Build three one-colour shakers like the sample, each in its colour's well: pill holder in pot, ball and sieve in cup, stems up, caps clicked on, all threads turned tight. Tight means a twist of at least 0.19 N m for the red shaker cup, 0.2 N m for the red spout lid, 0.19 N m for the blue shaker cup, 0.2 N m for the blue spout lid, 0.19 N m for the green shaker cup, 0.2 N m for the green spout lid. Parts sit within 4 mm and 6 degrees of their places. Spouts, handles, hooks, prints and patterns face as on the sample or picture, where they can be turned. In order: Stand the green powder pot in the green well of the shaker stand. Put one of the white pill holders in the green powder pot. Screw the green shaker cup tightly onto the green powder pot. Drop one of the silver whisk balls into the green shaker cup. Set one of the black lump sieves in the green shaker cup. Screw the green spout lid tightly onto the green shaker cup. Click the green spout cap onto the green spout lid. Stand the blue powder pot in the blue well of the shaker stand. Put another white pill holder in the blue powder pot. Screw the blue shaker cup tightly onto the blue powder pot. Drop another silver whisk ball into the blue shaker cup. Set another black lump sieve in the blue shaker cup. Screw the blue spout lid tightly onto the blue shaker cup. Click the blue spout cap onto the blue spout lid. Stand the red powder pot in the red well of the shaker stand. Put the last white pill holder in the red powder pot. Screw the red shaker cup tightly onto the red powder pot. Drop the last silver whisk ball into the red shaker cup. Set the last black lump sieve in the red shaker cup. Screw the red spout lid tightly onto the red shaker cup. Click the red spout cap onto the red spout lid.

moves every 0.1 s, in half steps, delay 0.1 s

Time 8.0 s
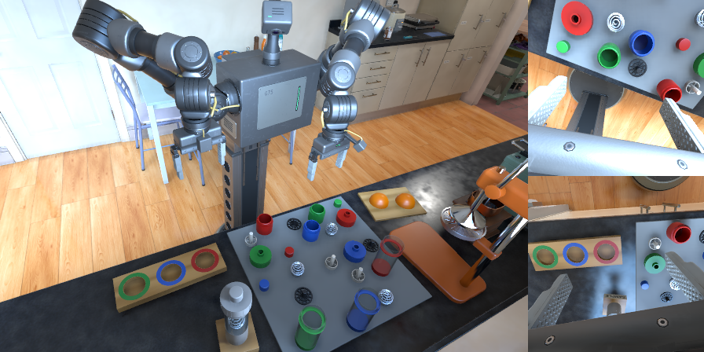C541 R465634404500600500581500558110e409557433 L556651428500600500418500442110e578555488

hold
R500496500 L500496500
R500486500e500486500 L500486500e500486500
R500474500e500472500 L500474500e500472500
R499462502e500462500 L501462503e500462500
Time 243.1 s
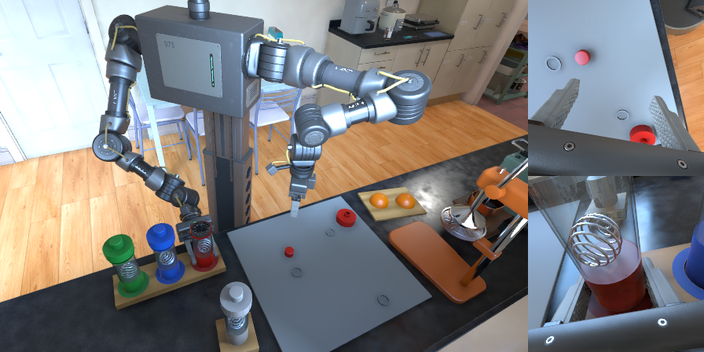C541 R467701378542534416410500455056e380656455 L539672412499600500514500599082e595582422

L593532542500486500500
L595536542501484498500e553528633
L593536542499484497500e539506624
L595538542499484497500e528488615
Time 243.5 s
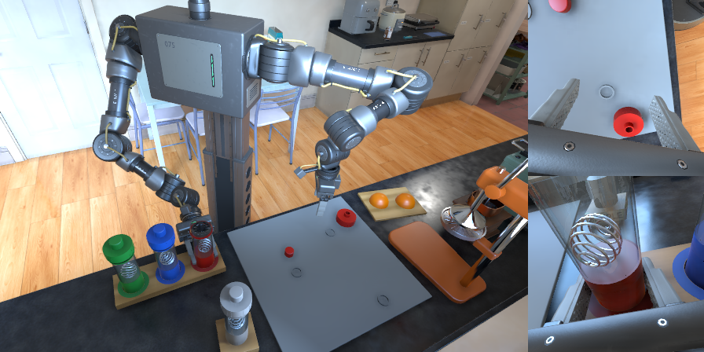C541 R467701378542534416410500456056e380656455 L559679421499600500503500600082e606588451

L592538539498484499500e514484602
L589542537500484500500e509490588
L580544533500484500500e503500570
L564542528498484499500
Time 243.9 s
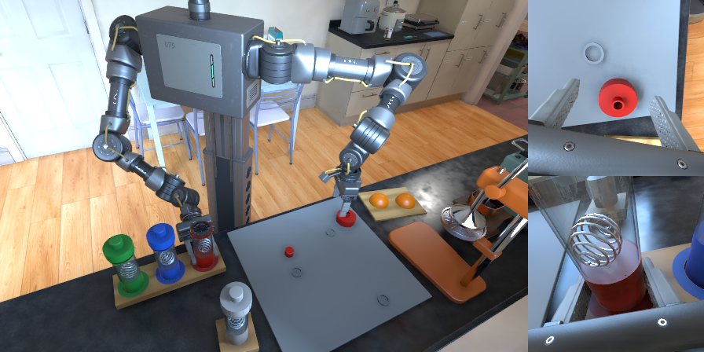C541 R467701378542534416410500455056e380656454 L578688428500600500491500600082e609586470

L548538520498486499500
L529532514500484500500
L515524505500486500500
L504512500501492498500
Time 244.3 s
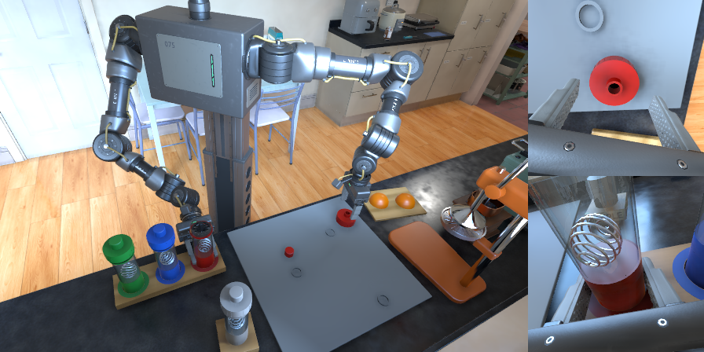C541 R467701378542534416410500455056e380656455 L586695432500600500480500598082e609587474

L500504500
L498500499500498500500
hold
L500502500
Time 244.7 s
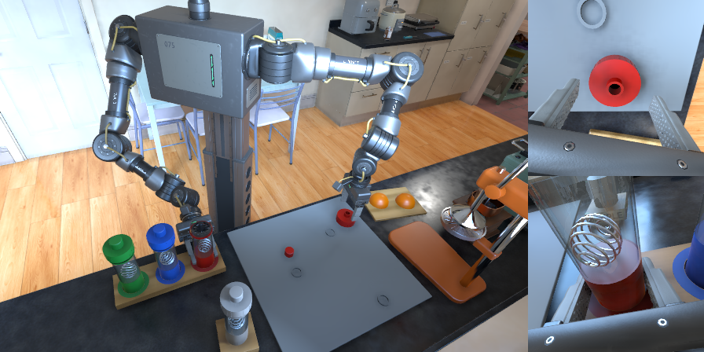C541 R467701378542534416410500455056e380656455 L586696432500600500478500598082e609587473

L500516500
L499530497
L500540496
L501544498e499500455
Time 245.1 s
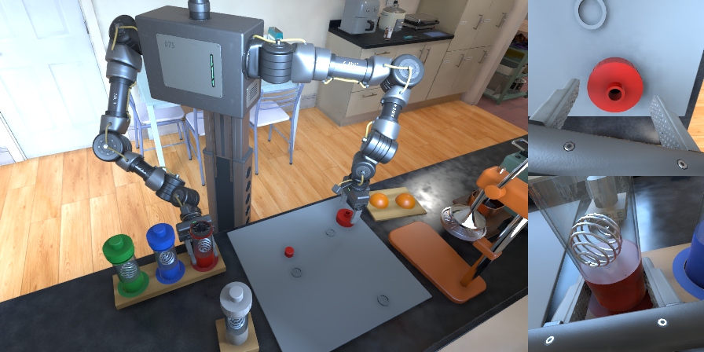C541 R467701378542534416410500455056e380656455 L586702431500600500478500598082e609589469

L500536500e498496457
L500524500e497498468
L500510500e499496484
hold
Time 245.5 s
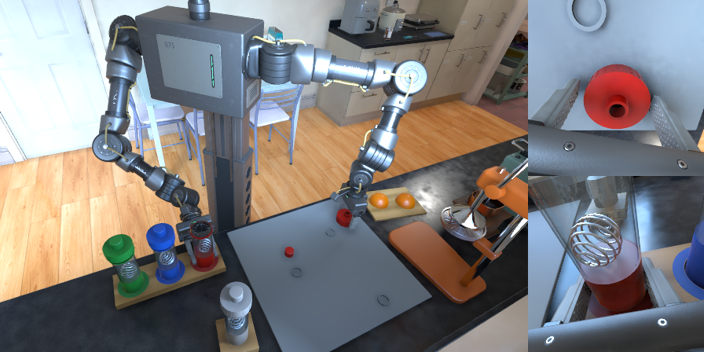C541 R467701378542534416410500455056e380656455 L586707431500600500478500598082e608588462

hold
L500500500500500500481
hold
hold
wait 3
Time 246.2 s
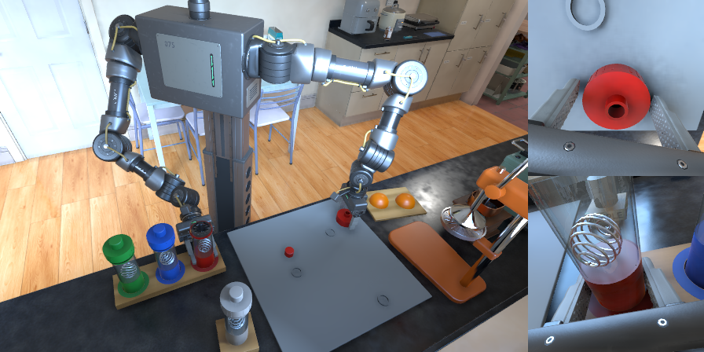C541 R467701378542534416410500455056e380656455 L586707431500600500478500598082e608588462

hold
hold
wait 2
L498498499500500500494
L498486499e502492505
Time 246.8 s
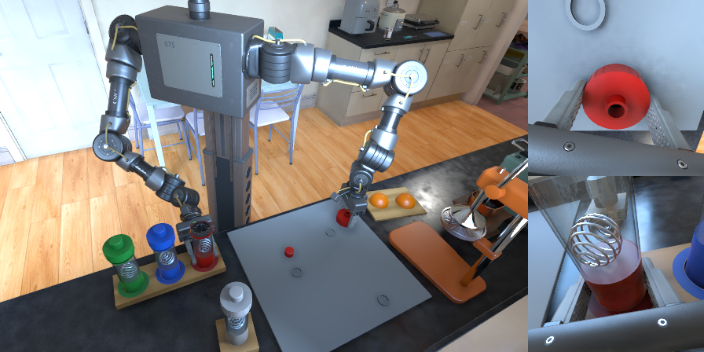C541 R467701378542534416410500455056e380656455 L586707431500600500478500598068e608588462

L496472498e504482511
L481458493500494500500e501484512
L461448484500488500500
L441442475500484500500
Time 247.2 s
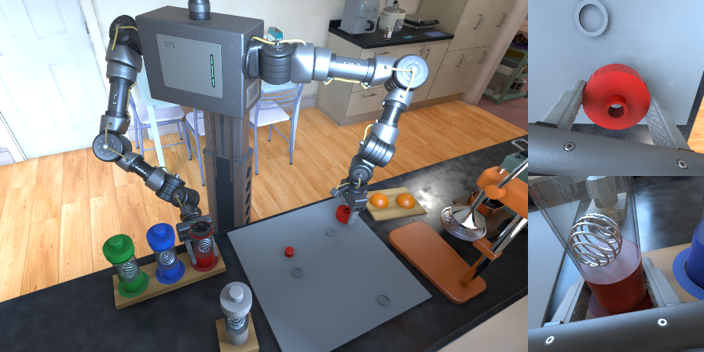C541 R467701378542534416410500456056e380656455 L582699430500600500474500597068e608585464

L425440467500484500500
L416444463500484500500
L410450460500484500500
L410454460502484501500
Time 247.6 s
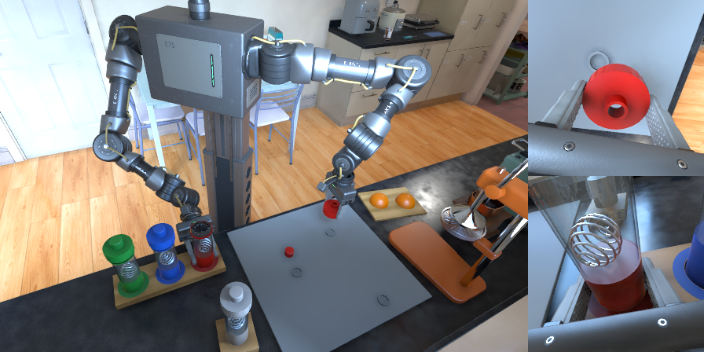C541 R467701378542534416410500456056e380656455 L565687422500600499462501593068e607585454

L409454459502484501500
L409456459501482498500
L408458461501482498500
L408460461500484500500e442498382
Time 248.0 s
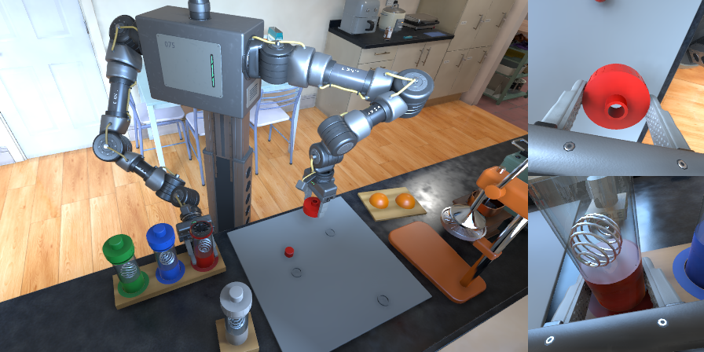C541 R467701378542534416410500456056e380656455 L545677414500600499451501587068e599587431

L406462460502484501500e432484382
Re498500499 L405462458502482501500e417464384
L407464458500482500500e407450392
L406464460500484500500e405438405
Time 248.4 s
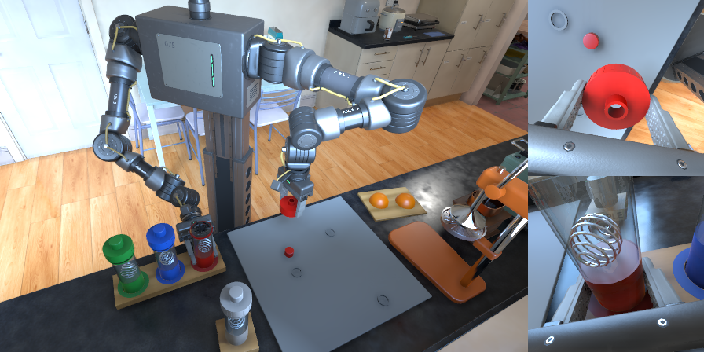C541 R467701378542534416410500455056e380656454 L525669405500600500441500581068e581580406

L406464460500484500500e401440418
L407466458500482500500e402448432
L407470458500484500500e407458443
L402470459499484502500e405466453
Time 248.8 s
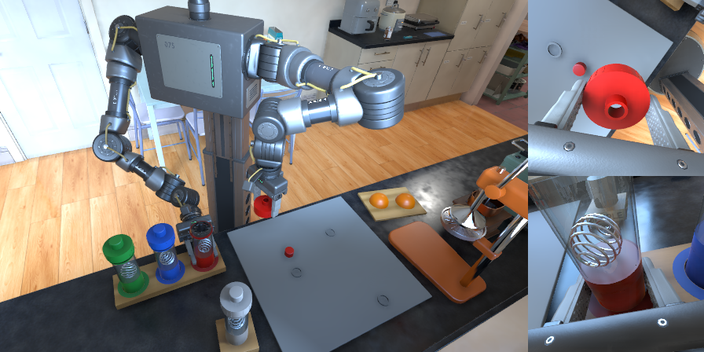C541 R467701378542534416410500455056e380656454 L505662397501600500432500573068e560569391

L402472459499484502500e406470460
L402474459499484502500
L403476457500484500500
L407482458500484500500
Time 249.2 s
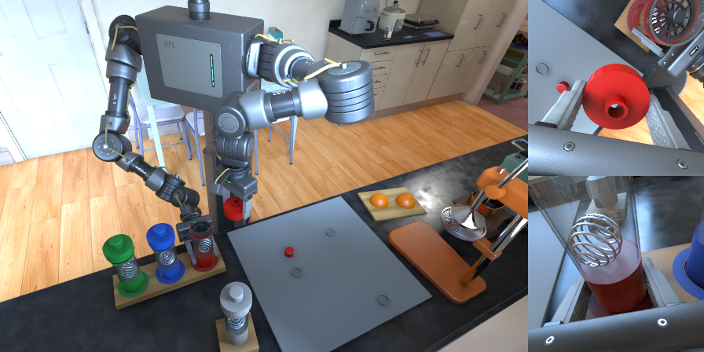C541 R467701378542534416410500456056e380656454 L484656388500600500423500564068e539564383

L414490462499484502500
L429498469499484502500
L443506475500484500500
L463512485500484500500
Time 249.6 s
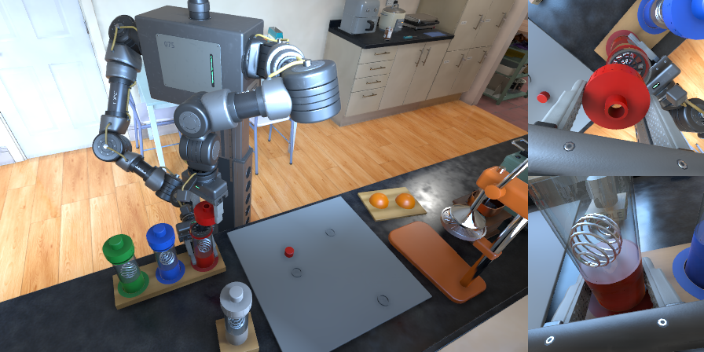C541 R467701378542534416410500456056e380656454 L468656382500600500416500554068e524564380

L482516492499484502500
hold
hold
L502500501
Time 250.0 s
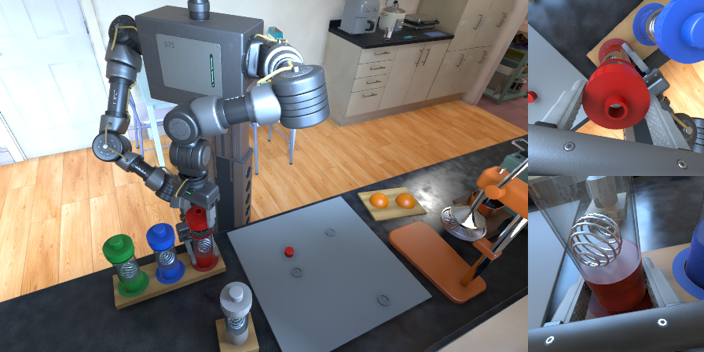C541 R467701378542534416410500455056e380656454 L466658381500600500412500548068e522566380

hold
L500502500500498500500
L499514502501492498500
L499526502501490498500e493512497
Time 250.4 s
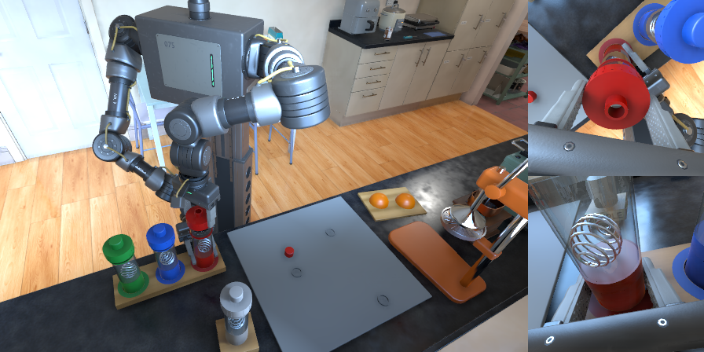C541 R467701378542534416410500456056e380656454 L466659381500600500411500546068e522567379

L499524502500492500500
L499514502
L499508502
L500508500
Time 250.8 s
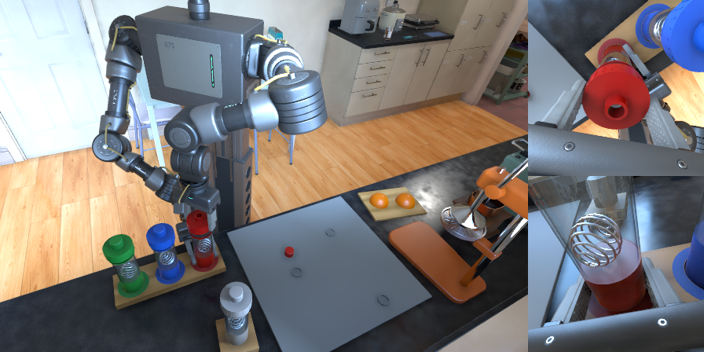C541 R467701378542534416410500455056e380656454 L466663381500600500410500543068e521569379

L500506500
hold
hold
hold
L500506500
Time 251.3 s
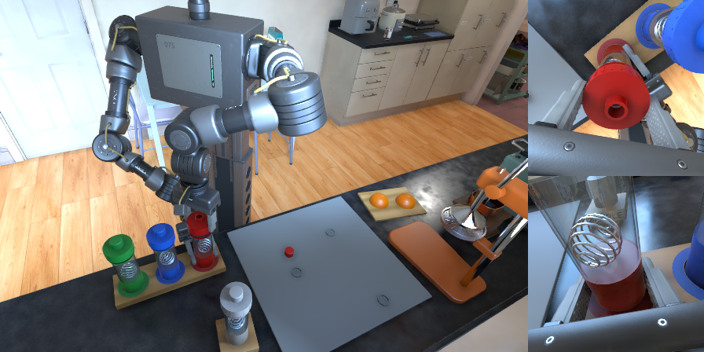C541 R467701378542534416410500455056e380656454 L466664381500600500410500543068e521569379

L500512500500506500500
L500510500500532500500
L500506500500560500500
L500506500500586500500e493490501
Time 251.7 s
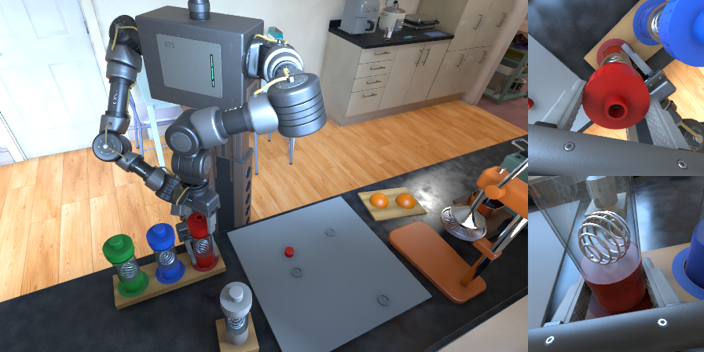C541 R467701378542534416410500456056e380656454 L466665381500600500421500562068e521570379

L501506498500600500500
L500506500500606500500
L500506500500608500500e493490501
L500506500500608500500
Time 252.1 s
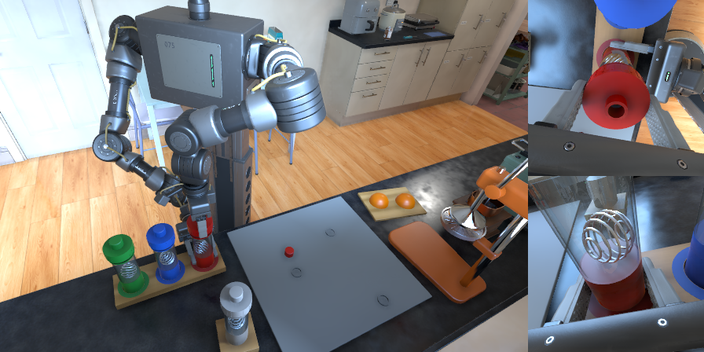C541 R467701378542534416410500456056e380656454 L466665381500600500485500599068e519567379

L500506500500606500500
L500506500500606500500e493488501
L500506500500608500500
L500506500500608500500
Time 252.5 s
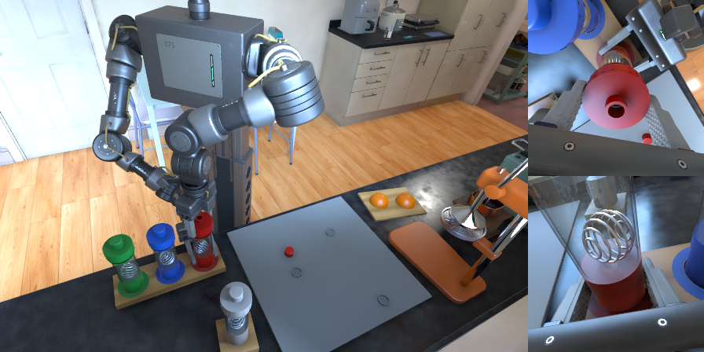C541 R467701378542534416410500456056e380656455 L466665381500600500559500581068e518564380

L500506500502608501500e492488503
L500506500502608501500
L500504500500606500500
L500504500502606501500
